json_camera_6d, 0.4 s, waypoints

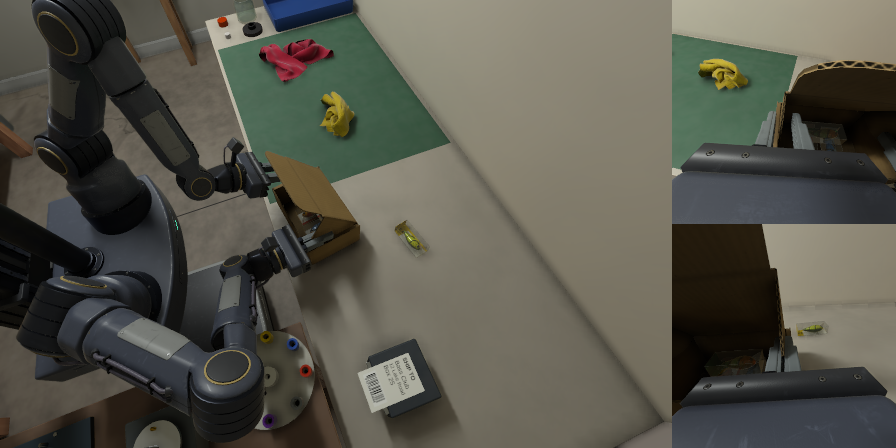R -21 25 803, 87 -39 31, 50 75 -44, 2. L -126 -136 846, 79 -20 57, 50 75 -43, 22. Base. Camera 820, -4 -47 -88
{"right": {"position": [-0.021, 0.025, 0.803], "rotation": [0.058, -0.529, -0.846, 0.496, 0.751, -0.436], "gripper": 0.002}, "left": {"position": [-0.126, -0.136, 0.846], "rotation": [0.343, -0.632, -0.695, 0.501, 0.749, -0.435], "gripper": 0.022}, "base": [0.000, 0.000, 0.000]}

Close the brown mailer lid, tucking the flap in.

{"right": {"position": [-0.022, 0.025, 0.802], "rotation": [0.058, -0.524, -0.850, 0.495, 0.754, -0.431], "gripper": 0.000}, "left": {"position": [-0.168, -0.146, 0.808], "rotation": [0.447, -0.519, -0.729, 0.381, 0.848, -0.370], "gripper": 0.022}, "base": [0.000, 0.000, 0.000]}
